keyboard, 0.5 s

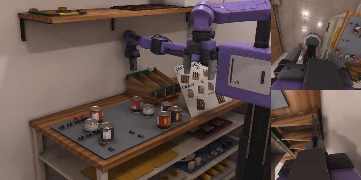R -6 530 2088, 11 98 19, -71 -5 71, 15. L 232 311 1134, 0 100 0, -70 0 72, 94. Base. Camera 1599, 0 31 95, 100 -1 0

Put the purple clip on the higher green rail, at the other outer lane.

R> d1 f11 w1 x15
